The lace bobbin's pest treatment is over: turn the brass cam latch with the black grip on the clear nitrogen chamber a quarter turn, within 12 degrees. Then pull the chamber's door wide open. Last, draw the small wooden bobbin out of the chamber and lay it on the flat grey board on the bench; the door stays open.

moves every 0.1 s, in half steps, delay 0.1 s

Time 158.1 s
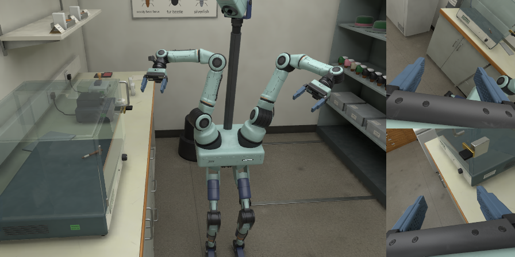C526 R450640641482554418403503524094e535613678 L627639596424543451437471572094e628615686

hold
R500494500 L500494500e497492497
R499480498e501482510 L499478498e491476492
R501460496e503466514 L501458496e487456487
R501446496e502456512 L501446496e487444487
R501444496500500500500e501450504 L501444496e485440488
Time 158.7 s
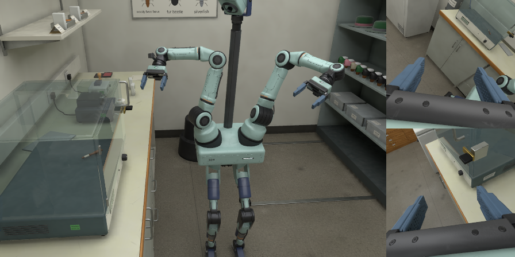C526 R450635641482554418403503524094e535610679 L627634596424543451437471572094e626611685

R499454498e499450498 L499452498500500500500e486442490
R499468503e499460496 L499470503e487452492
R499486504 L499490504e490472495
hold
hold
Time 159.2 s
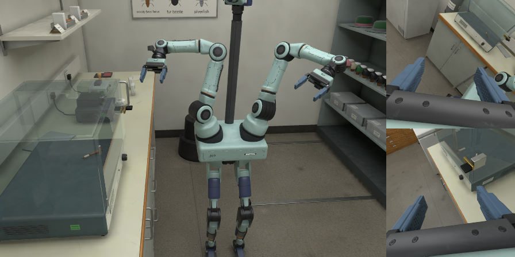C526 R450627640482554418403503524094e535600679 L627626595424543451437471572094e623600682

R500500506
hold
hold
L477502495501504504480
L451506498501508508460
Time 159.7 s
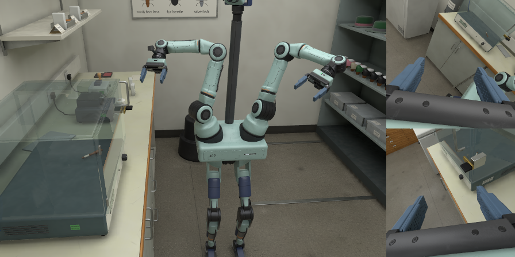C526 R450627641482554418403503523094e535600680 L627626596424543451437471572091e623600682

L415510497500512513500
L391512495501516516484
L377514493505518520500
L374516496509518520500
L373516499511518520500
